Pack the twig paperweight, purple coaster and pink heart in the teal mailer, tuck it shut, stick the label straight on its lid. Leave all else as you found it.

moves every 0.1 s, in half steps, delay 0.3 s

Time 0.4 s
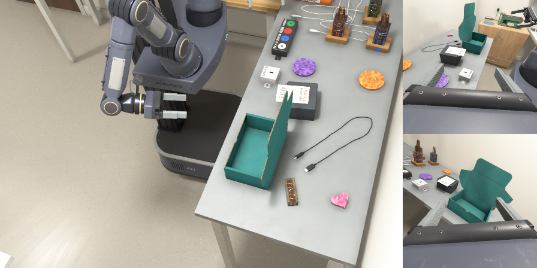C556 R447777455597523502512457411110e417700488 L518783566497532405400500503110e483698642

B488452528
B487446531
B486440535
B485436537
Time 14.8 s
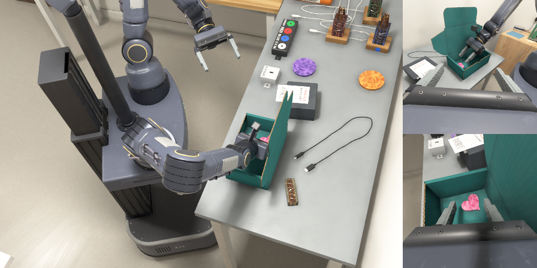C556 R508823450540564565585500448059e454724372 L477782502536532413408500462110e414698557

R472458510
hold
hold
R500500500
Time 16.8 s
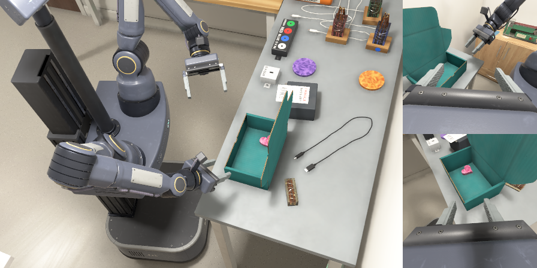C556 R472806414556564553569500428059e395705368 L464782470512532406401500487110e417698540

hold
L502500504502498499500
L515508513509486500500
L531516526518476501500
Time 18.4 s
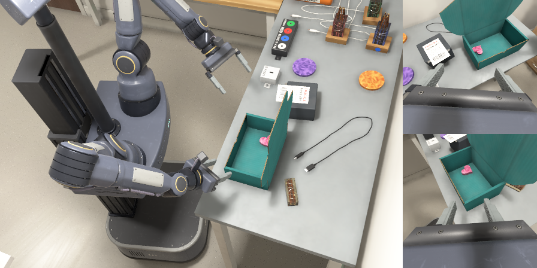C556 R472806414556564553569500428059e396705368 L490796492555567450425512435110e410696541

L573534567514466507500
L577534571509468507500
L579536572504470505500e568530501
L580536574499474503500e566542532
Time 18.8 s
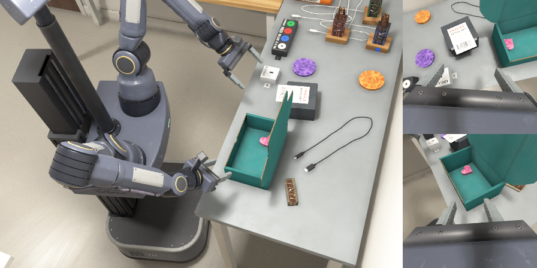C556 R472806414556564553569500428059e396705368 L506804507560576476445518419110e424699537

L581534572491478500500e559554560
L582532569487482495500e549566577
L581532565483488492500e538580592
L583532564477492488500
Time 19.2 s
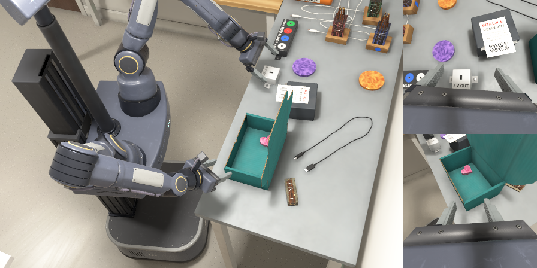C556 R472806414556564553569500428059e396705368 L522812521561578487460517410110e435704539

L578526558476496484500
L566520552477496482500
L539508533485498487500
hold
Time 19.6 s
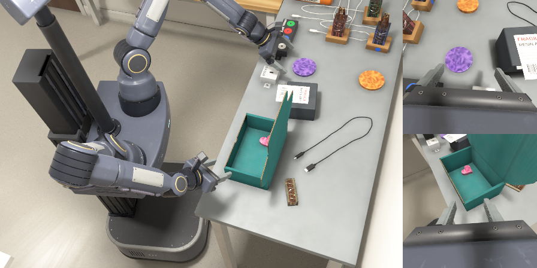C556 R472806414555564553569500428059e395705368 L540820534566573482468506405110e444722560

hold
hold
hold
hold
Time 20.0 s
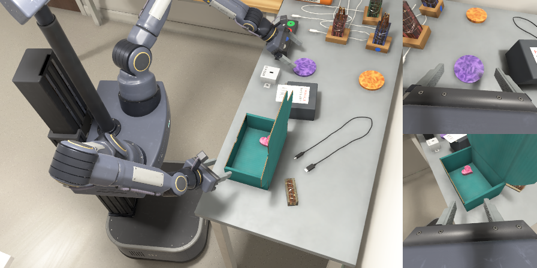C556 R472806414556564553569500428059e395705368 L547822540571566477470500405110e443740575

hold
L497496499
hold
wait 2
L511524495
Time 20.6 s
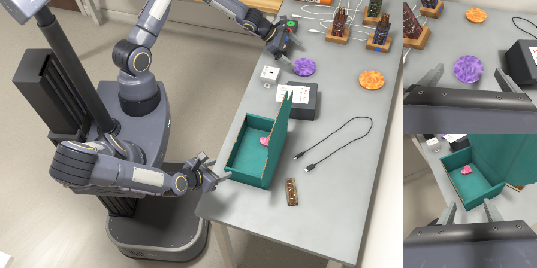C556 R472806414555564553569500428059e395705368 L547821540572566477470500405110e443739575

L525550491
L530558489
L528550490
L523540492
L515528495
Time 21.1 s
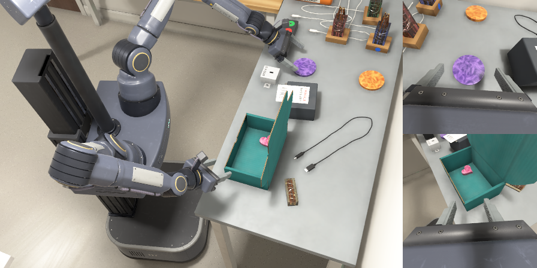C556 R472806414556564553569500428059e395705368 L550829539572566477469500405110e449745572

L506514499
hold
L499498498
hold
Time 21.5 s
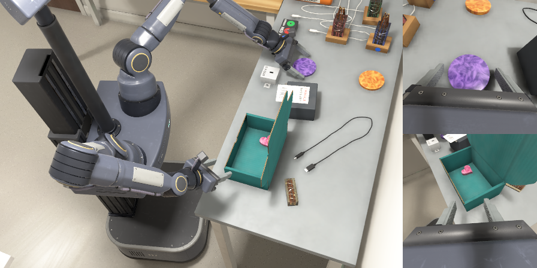C556 R472806414555564553569500428059e395705368 L555837537572566477469500405110e454750570

L497498499499500498460
L498498501499500498460
L498498501500500500460
L497498499500500500460
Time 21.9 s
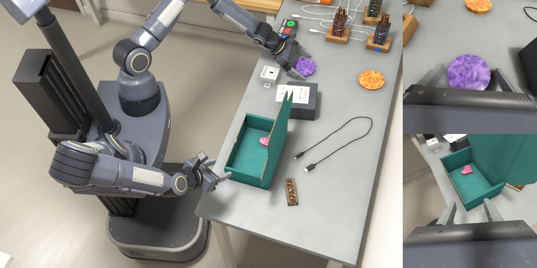C556 R472806414556564553569500428059e395705368 L555837537572566477469500405110e454750570

L497498499500500500460
L497498499500500500490
L498498501500500500490
L497498499500500500490
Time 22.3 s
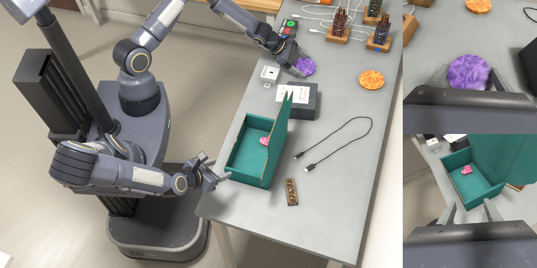C556 R472806414555564553569500428059e395705368 L555837537572565477469500405090e454750570

hold
hold
hold
hold
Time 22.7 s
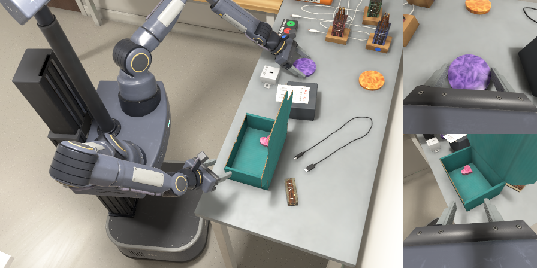C556 R472806414555564553569500428059e395705368 L555837537572565477469500405090e454750570

hold
L498474496498504501500
L494450492494508502500
L480432480490516507500
L466428456484524509500
L456428439485524511500
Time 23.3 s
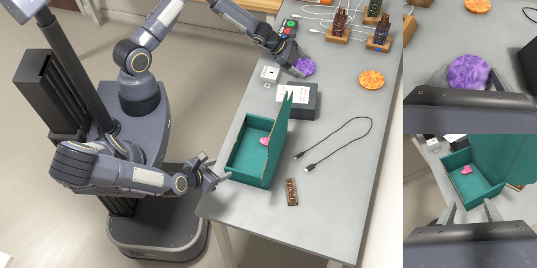C556 R472806414555564553569500428059e395705368 L555836536571566476468499405090e453752573

L448434426490518511500
L444444417493514509500
L443454414497512508500
L445464413500510509500e505436472
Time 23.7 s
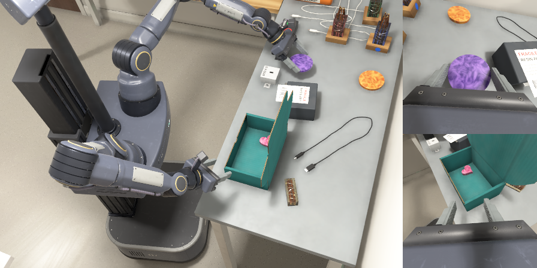C556 R472806414555564553569500428059e395705368 L549821529562567460456488411090e443759582

L442470407502508510500e512432462
L445480408504506509500e516438456
L444486407506504508500
L447490408506504508500
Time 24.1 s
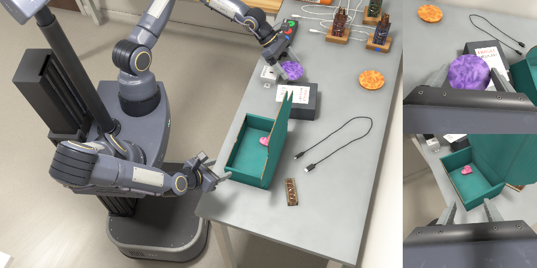C556 R472806414556564553569500428059e396705368 L536810508553571453448482416090e443743577

L449494407508504508500
L451498408509502507500
L450500404509502507500
L450500406512502508500
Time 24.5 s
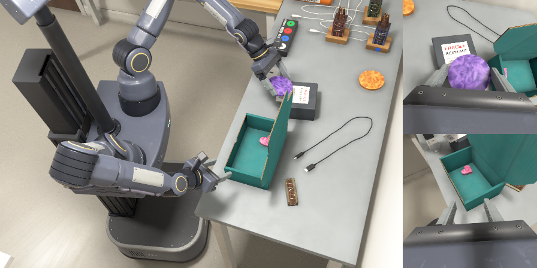C556 R472806414556564553569500428059e396705368 L524808488546576454447483417090e448730564

L450502406512502508500
L451502408513500505500
L453502407515500504500
L454502404515500504500
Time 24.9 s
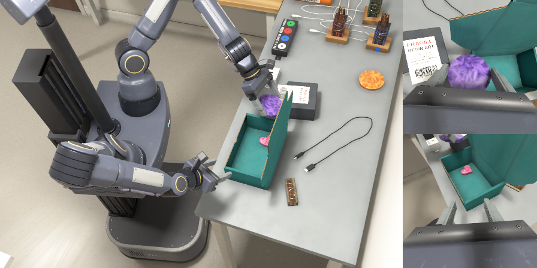C556 R472806414556564553569500428059e396705368 L514808467541582460446487417090e453721546

L456502408515500504500
L459500415514500503500
L465498430512498502500
L478498459507498501500
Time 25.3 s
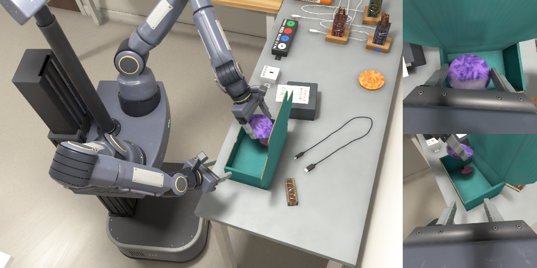C556 R472806414556564553569500428059e396705368 L504809446538587470447494416090e459720526

hold
hold
hold
hold
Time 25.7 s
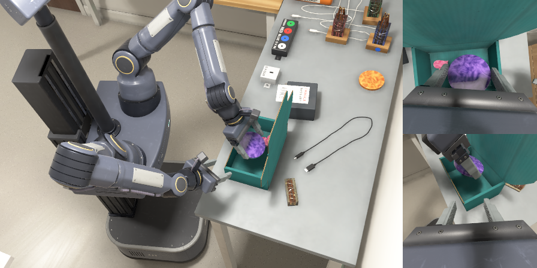C556 R472806414556564553569500428059e396705368 L498809434537590477448500415090e461721515

hold
hold
L499498503
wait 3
L502526499
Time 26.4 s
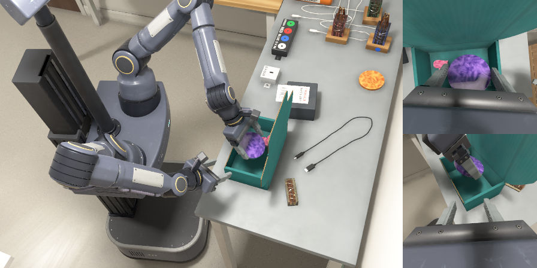C556 R472806414556564553569500428059e396705368 L498809434537590477448500415090e461721515

L507556497e525532483
L511568495e530540478
L513566494
L512564493
L510562493
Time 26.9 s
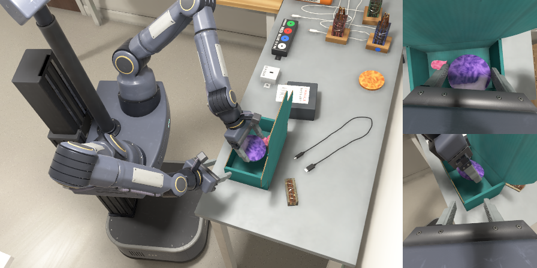C556 R472806414556564553569500428059e396705368 L499816433537590477448500415090e464724513

L507546495
L504528498
L503522501
L503524501
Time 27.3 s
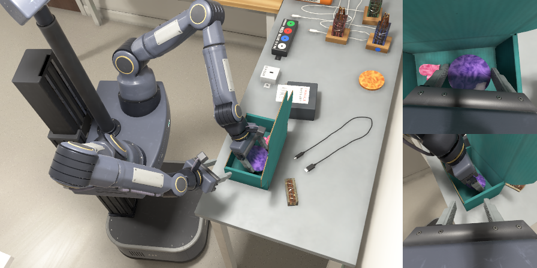C556 R472806414556564553569500428059e396705368 L502832431537590477448500415090e470734507

L503516501
hold
hold
L497504503502500499510
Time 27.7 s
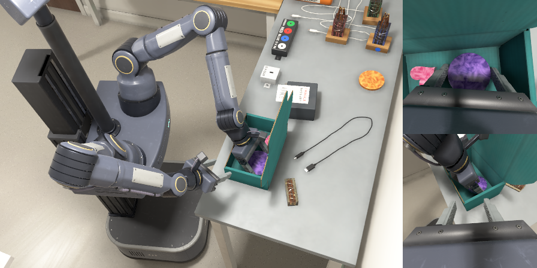C556 R472806414556564553569500428059e396705368 L503836431538590476447500415090e471736506

hold
hold
L499500503
hold
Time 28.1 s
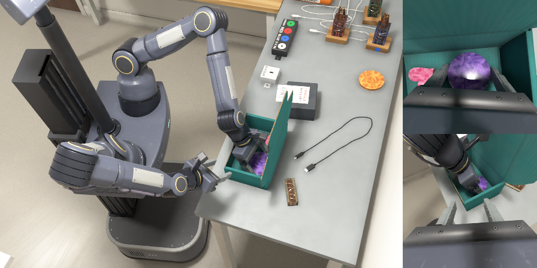C556 R472806414556564553569500428059e396705368 L503837430538589476447500415090e471736505

hold
hold
R525518483498486501500 L490456507
R549536463496474502500 L481412512
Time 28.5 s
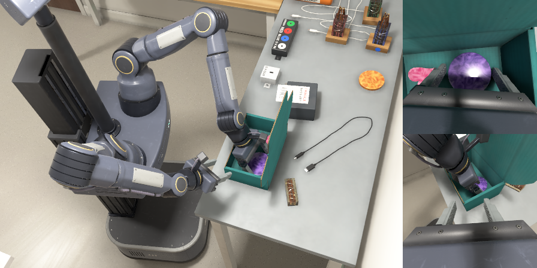C556 R472806414556564553569500428059e396705368 L503837431538590477447500415100e471736505

R559546455494468502500 L480398513500502500500
R558548453494466502500 L479400518498506501500
R557544456494468502500 L487416525496518500500
R560538458492468501500 L495428535495530498500
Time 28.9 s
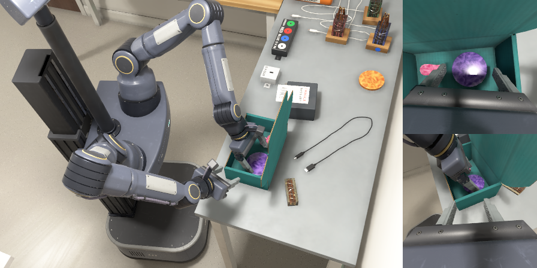C556 R481813407546566560580499440059e407712363 L501822432538590477447500415100e466727511

R567526464492466501500 L506436548495536498500
R573516468494468502500 L510440557495536498500e482506599
R578506475494468502500 L514442562493536499500
R582498482494468501500 L516444563493536499500
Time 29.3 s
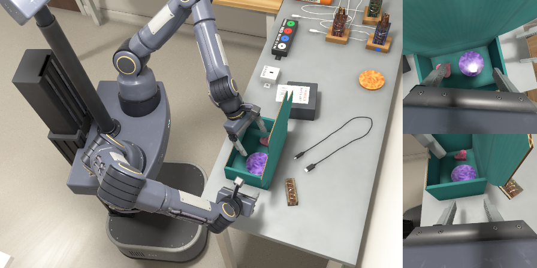C556 R495821398528569566593499462059e424724361 L500806440533588467432498427100e460721527

R586488493494468501500 L519446564493536499500
R586480502496470500500 L521450563495538498500
R579478511496472500500 L525454563495538498500
R564478516496476500500 L528460560492536497500
